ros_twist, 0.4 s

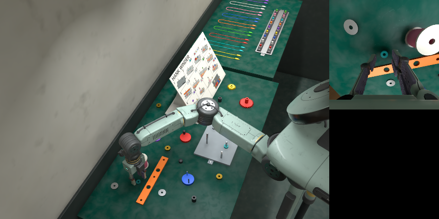R 673 380 42, -1 0 -100, 11 -99 0, 40. Base. Camera -70 807 1361, 53 -44 -73, -69 -72 -6

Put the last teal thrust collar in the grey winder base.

twist: {linear: {x: 0.003, y: -0.001, z: -0.047}, angular: {x: -0.01, y: -0.02, z: 0.00}}
gripper: {position: 0.029}
cmd_vel: {linear: {x: 0.000, y: 0.000}, angular: {z: 0.000}}
